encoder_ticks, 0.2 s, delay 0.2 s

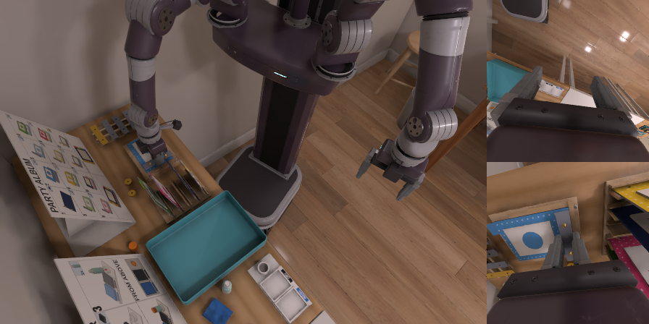R joints -2 68 10 88 0 15 19, 471 -176 863, -1 0 -100, 29 96 0, 21. L joints 48 12 31 100 0 37 -48, 302 453 1110, 0 0 -100, 0 100 0, 94. Torso joints 860. Base. Camera 828 361 1765, -48 -27 -83, -56 82 6
2028,2827,2156,3045,2044,2216,2267,21,2591,2190,2396,3191,2049,2463,1504,94,860,0,0,2048

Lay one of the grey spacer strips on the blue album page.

2028,2829,2158,3044,2044,2211,2267,0,2591,2190,2396,3191,2049,2464,1505,94,860,0,0,2048
